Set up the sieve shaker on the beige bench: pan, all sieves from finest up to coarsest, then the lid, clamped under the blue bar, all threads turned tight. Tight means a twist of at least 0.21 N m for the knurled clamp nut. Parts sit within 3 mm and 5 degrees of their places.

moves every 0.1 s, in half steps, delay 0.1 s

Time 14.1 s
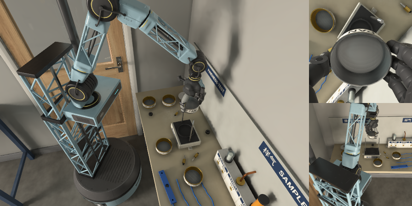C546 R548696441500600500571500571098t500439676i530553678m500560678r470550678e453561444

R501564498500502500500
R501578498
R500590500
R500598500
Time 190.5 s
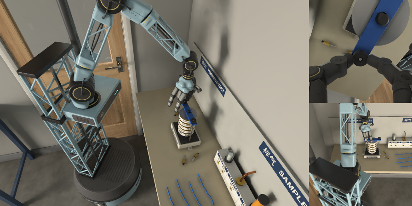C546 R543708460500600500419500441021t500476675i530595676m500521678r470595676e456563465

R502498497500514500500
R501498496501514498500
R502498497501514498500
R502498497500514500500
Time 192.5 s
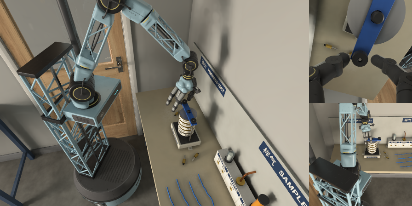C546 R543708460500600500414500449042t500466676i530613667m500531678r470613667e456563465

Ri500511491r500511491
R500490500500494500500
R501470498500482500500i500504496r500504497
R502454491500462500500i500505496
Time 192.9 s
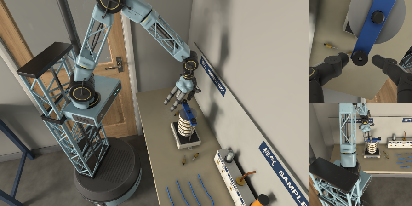C546 R543706460500600500416500446042t500466676i530620661m500531678r470623658e456563465

R503452477500436500500
R506460467500420500500
R509470463502414501500
R509478463502414501500
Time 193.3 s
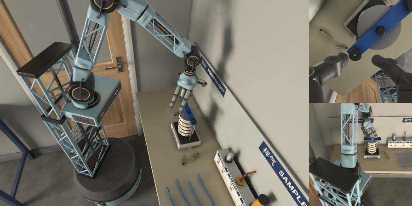C546 R544697455500600500450500414042t500466676i530625657m500531678r470625657e451560460

R507484462500416500500
R507490462500416500500
R506492464500416500500
R507496462500416500500
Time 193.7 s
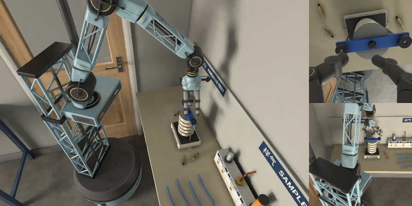C546 R546694446500600500517500401042t500466676i530625657m500531678r470625657e451560452

R507496462500416500500
R507498462500416500500
R507500462500416500500
R507502465502418501500
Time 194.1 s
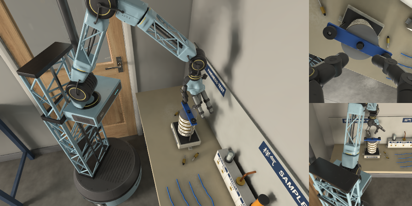C546 R548694439500600500565500424042t500466676i530625657m500531678r470625657e452560447

R509506463502416501500
R507508462500416500500
R507512462500416500500
R507514462500416500500
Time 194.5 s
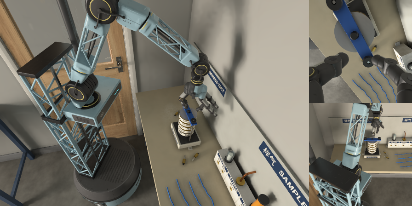C546 R550695431500600500599500483042t500466676i530625657m500531678r470625657e454562438

R507520462501416498500
R507530462501414498500
R506540467500414500500
R506544477500432500500
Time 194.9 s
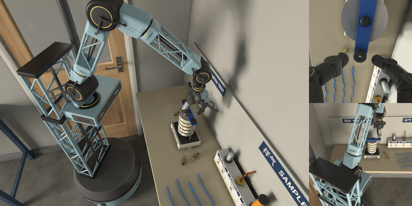C546 R551700424500600500593500537042t500466676i530625657m500531678r470625657e456564431

R503544490500460500500
R500530497500482500500
R499514502
hold
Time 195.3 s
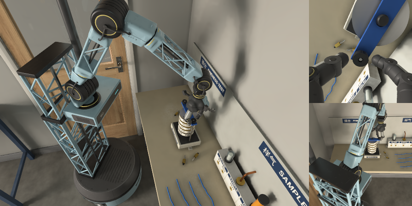C546 R552708422500600500579500561042t500466676i530625657m500531678r470625657e460568425

hold
Rm500499500
Rt500504500m500496500
Rt500507500m500492500
Rt500510500m500489500
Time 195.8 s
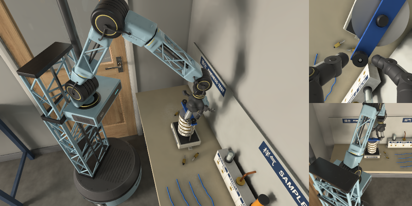C546 R552708422500600500580500560041t500466676i530625657m500530678r470625657e460568425

Rt500512500m500488500
Rt500512500m500493500
Rt500504498i500498502m500491496r500499501
Rt500513494i500495505m500476489r500496503
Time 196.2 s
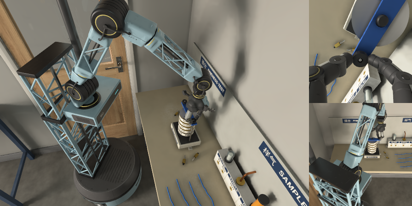C546 R552707422500600500580500560025t500475677i530625657m500523679r470625657e460568425

Rt500521490i500493506m500463481r500492507
R500500500500512500500t500523490i500492507r500492507
R498498499500530500500t500524490i500492506m500463482r500492506
R500498497500554500500i500492506r500492506
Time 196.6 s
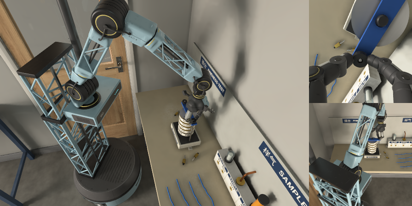C546 R552708422500600500581500558022t500475675i530619662m500521678r470619662e460568426

R500498497498574499500i500492506r500492505
R498498499498588499500i500492505r500492505e503496525
R498498499500590500500i500493505r500492505
R498498499500578500500i500497502r500492505
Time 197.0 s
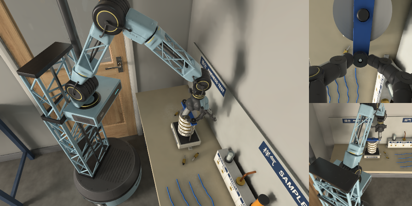C546 R552708422500600500599500513022t500476675i530610669m500521678r470609669e461567430

R498498499499558502500i500497502r500493504
R498498499499546502500i500501499
R498498499500542500500
R498498499500542500500
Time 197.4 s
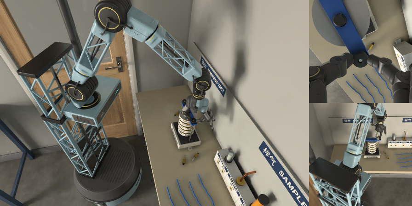C546 R552708422500600500595500468022t500476675i530603673m500521678r470600674e462567434

R498498499500542500500r500498501
R498498499500534500500
R498498499499522502500
R498498499499516502500
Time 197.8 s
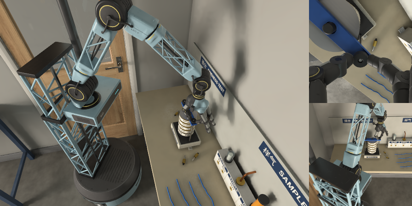C546 R552708422501600500582500443023t500476675i530603673m500521678r470599675e462567437

R498498499500514500500
R497498498500516500500
R497498498500516500500
R498498499500514500500
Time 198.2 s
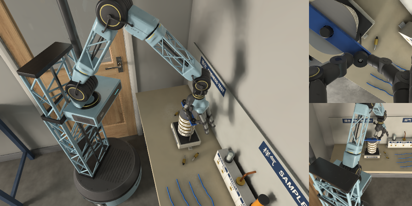C546 R552708422500600500576500435023t500476675i530603673m500521678r470598675e463567438

R498498499500514500500
R497498498500514500500
R500500500500498500500
hold
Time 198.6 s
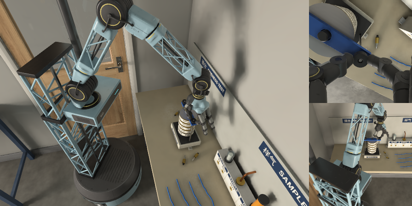C546 R552708422501600500569499427023t500476675i530603673m500521678r470598675e463567439

hold
hold
hold
Rt500519493i500504497m500470487r500499500
Rt500507498i500502499m500488496
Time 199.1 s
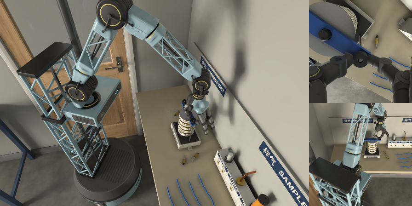C546 R552708422501600500572500430022t500475675i530603673m500521678r470598675e463567439

R498498499t500499500i500501500m500500501r500501500
Rm500501500r500501500
Rt500499500
R500500500i500499500m500500499
Rt500498499i500502499m500502499r500503498
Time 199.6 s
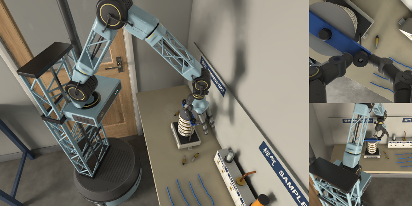C546 R552708422501600500571500430027t500473676i530603673m500524678r470599675e462567439

Rt500493499i500508495m500507499r500510494
Rt500488500i500515490m500512500r500515491
Rt500487500i500510493m500512500r500519487
Rt500489500i500513490m500510500r500514490
Rt500494500i500509492m500506500r500511491
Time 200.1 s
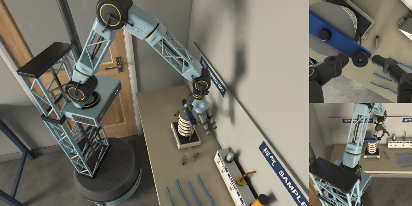C546 R552708422501600500571500430046t500464675i530614666m500534678r470612667e463567439

Ri500508493r500507494
hold
R500496500
R500478500i500505496
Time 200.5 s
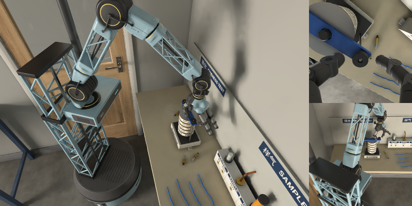C546 R552708422501600500571500430057t500459675i530620661m500539678r470623658e463567439

R498456499i500505496r500501499
R490430497i500503497
R478414495
R455414492i500501499
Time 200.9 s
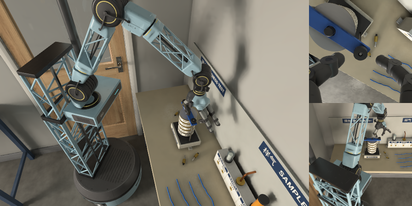C546 R551697421501600500571499430057t500459675i530623658m500539678r470624657e454562440

R433422488i500503497
R420436482
R418450481500500503500
R430466485
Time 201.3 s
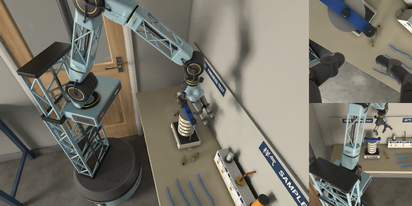C546 R537682418501600500571499430057t500458675i530622659m500539678r470625657e437554443

R449478490
R471490495
hold
hold
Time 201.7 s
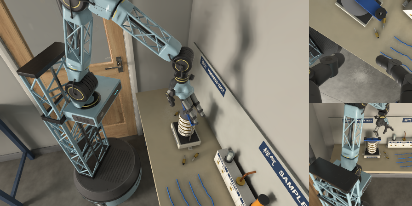C546 R528678417501600500571499430057t500458675i530622659m500539678r470625657e430552444

hold
hold
hold
hold
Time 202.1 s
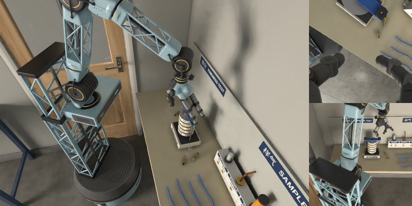C546 R528678417500600500571500430057t500458675i530622659m500539678r470625657e431552444

hold
hold
hold
hold
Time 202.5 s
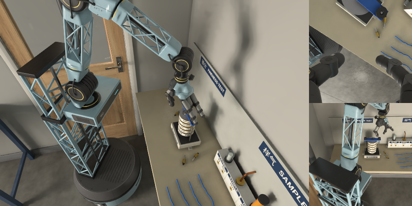C546 R528678417500600500571500430057t500458675i530622659m500539678r470625657e431552444

hold
hold
hold
hold
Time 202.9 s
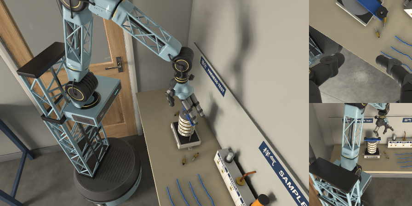C546 R528678417500600500571500430057t500458675i530622659m500539678r470625657e431552444

done
